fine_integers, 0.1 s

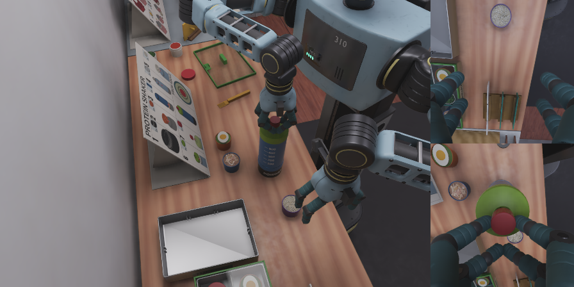R 323 30 238, -2 2 -100, -84 54 2, 21, tips 19 -18 131, 19 20 132, -19 7 127, -19 -5 127. L 377 268 243, 0 1 -100, -96 28 0, 88, tips 19 52 131, 19 -52 131, -19 -52 131, -19 52 131. Base. Camera 694 421 877, -26 -54 -80, -85 53 -8
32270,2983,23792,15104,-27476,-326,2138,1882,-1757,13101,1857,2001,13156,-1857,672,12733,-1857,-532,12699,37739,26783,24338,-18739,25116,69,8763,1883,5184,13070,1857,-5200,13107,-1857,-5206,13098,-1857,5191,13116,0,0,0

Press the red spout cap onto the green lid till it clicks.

32235,3034,23054,15106,-27478,-328,637,1879,-447,12602,1857,-254,12256,-1857,18,12429,-1857,73,12398,37747,26786,24335,-18738,25116,68,8716,1879,5226,13078,1857,-5214,13112,-1857,-5200,13102,-1857,5169,13118,-15,3,4
